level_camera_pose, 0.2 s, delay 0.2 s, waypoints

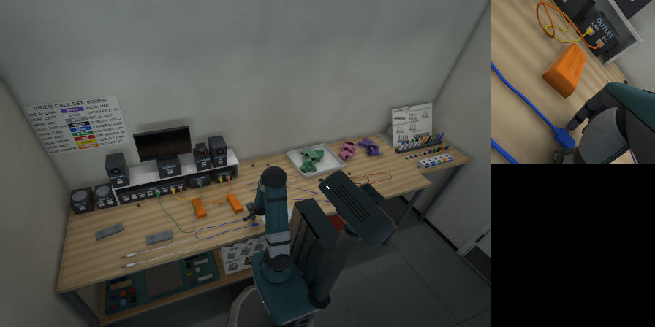R 79 1267 983, 10 99 4, -34 0 94, 17, tips 15 24 124, 15 69 125, 7 44 74. Base. Camera 1282, 2 66 75, 100 -3 0
R520817496510599504466500594017t500500500i500500500m500500500 B500500500

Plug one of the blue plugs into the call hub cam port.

R520817496510599504466500594011t500504500i500494501m500499499
